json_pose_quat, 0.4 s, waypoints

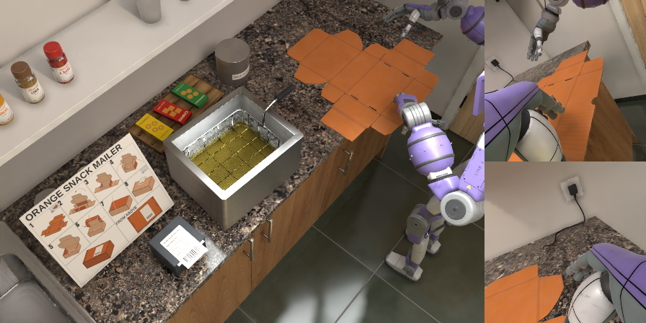R 515 -189 1013, 32 73 -60, 90 -44 -5, 96, tips 15 -12 123, 21 106 124, 4 106 125, -13 107 122. L 272 112 955, 10 -16 -98, -56 80 -19, 96, tips 15 12 123, 21 -106 124, 4 -106 126, -13 -107 122. Base. Camera -14 1241 2234, 37 -41 -83, -75 -67 -1
{"right": {"position": [0.515, -0.189, 1.013], "rotation": [0.255, -0.765, -0.464, -0.366], "gripper": 0.096, "thumb": [0.015, -0.012, 0.123], "index": [0.021, 0.106, 0.124], "middle": [0.004, 0.106, 0.125], "ring": [-0.013, 0.107, 0.122]}, "left": {"position": [0.272, 0.112, 0.955], "rotation": [0.023, -0.299, 0.949, -0.093], "gripper": 0.096, "thumb": [0.015, 0.012, 0.123], "index": [0.021, -0.106, 0.124], "middle": [0.004, -0.106, 0.126], "ring": [-0.013, -0.107, 0.122]}, "base": [0.000, 0.000, 0.000]}

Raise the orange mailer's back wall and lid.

{"right": {"position": [0.518, -0.188, 1.016], "rotation": [0.266, -0.762, -0.445, -0.388], "index": [0.021, 0.106, 0.123]}, "left": {"position": [0.261, 0.108, 0.953], "rotation": [0.026, -0.271, 0.957, -0.105], "index": [0.021, -0.105, 0.125]}}
